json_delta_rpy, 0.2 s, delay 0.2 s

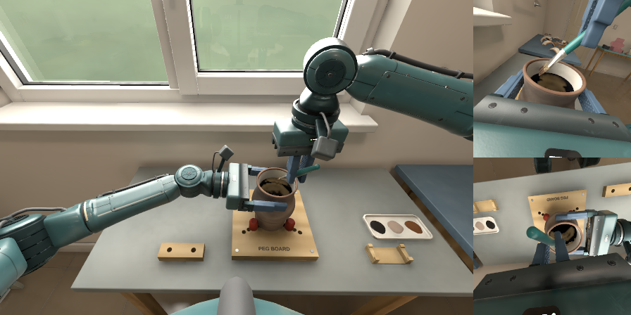R 398 -121 230, 0 1 -100, -11 99 1, 12. L 434 -98 150, -1 -99 -12, -100 1 0, 93. Base. Head 0 40. Camera 114 0 517, 77 0 -64, 0 -100 0

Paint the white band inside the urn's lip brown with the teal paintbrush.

{"right": {"position": {"x": -1.8, "y": 17.9, "z": -0.5}, "rotation": {"roll": -0.1, "pitch": 0.2, "yaw": -20.6}, "grip": 0.00}, "left": {"grip": 0.75}}
